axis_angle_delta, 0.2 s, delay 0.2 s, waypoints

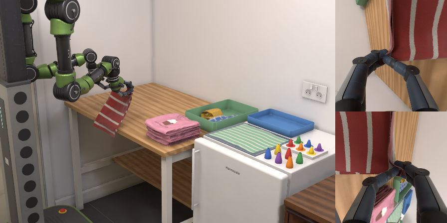R 511 -73 179, 75 17 -64, 62 14 77, 0, tips 0 8 140, 12 15 148, -12 22 144. L 511 98 178, 75 -16 -64, -62 14 -77, 0, tips 0 -9 139, 12 -15 148, -12 -20 144. Base. Camera -856 -2229 956, 57 75 -33, 80 -61 0

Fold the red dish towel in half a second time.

right position: 7.5 -0.1 -3.7; rotation: 0.21 -0.97 -0.11 2.2; thumb: 0.0 1.9 -1.5; index: 0.0 -3.0 -1.5; middle: 0.0 -1.3 -0.4
left position: 7.5 0.1 -3.7; rotation: -0.07 -0.99 0.12 2.2; thumb: 0.0 -1.8 -1.3; index: 0.0 3.0 -1.5; middle: 0.0 1.2 -0.4
base: 0.0 0.0 0.0
